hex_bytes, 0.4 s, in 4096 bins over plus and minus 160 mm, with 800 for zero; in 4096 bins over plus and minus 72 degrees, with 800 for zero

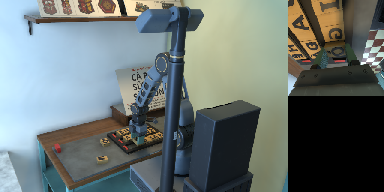R -10 730 1273, -4 100 6, 58 7 -81, 49. Base. Camera 790, 1 35 94, 100 -4 0

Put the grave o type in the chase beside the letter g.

80881284F7EC7FE81D92F800800800
